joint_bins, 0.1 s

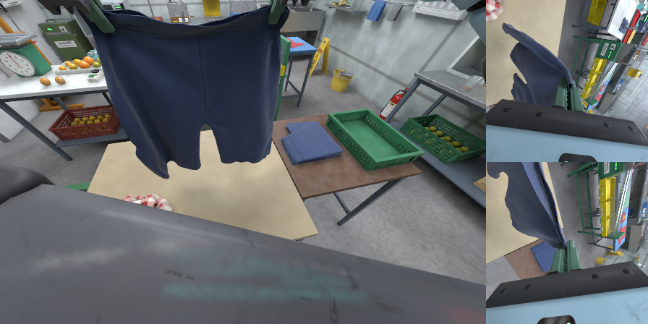R joints 118 4 -68 70 -105 89 -49, 541 56 578, 58 28 -76, 69 33 65, 4. L joints 140 60 -87 115 85 -109 -18, 408 349 576, 58 28 -76, 70 31 64, 3. Torso joints 516. Base. Camera 89 17 637, 63 14 -77, 22 -98 0

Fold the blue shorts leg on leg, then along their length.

128 128 128 128 128 128 128 12 128 128 128 128 128 128 128 0 128 128 128 128
